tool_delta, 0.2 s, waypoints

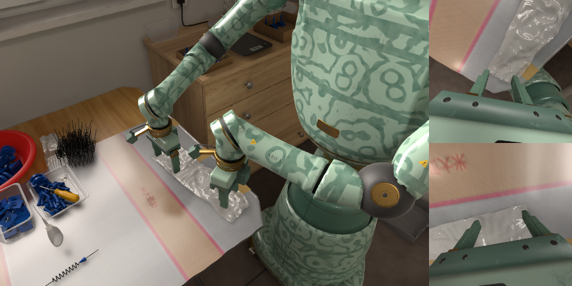R -166 655 642, 1 100 1, -66 0 75, 90. L 21 603 464, -1 100 0, 48 0 88, 48. Camera 1368, -2 67 74, 100 3 0

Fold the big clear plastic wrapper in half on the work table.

R500500501500500500500 L492500497500499529500
